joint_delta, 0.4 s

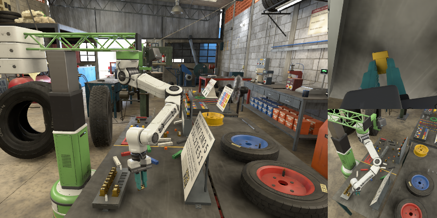R joints 30 78 110 83 -71 -65 117, 490 -499 41, 9 -14 -99, 84 55 0, 17. Torso joints 502. Base. Camera 624 -1247 588, -5 97 -25, 100 5 1

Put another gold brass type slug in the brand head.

R459516539640722573398483
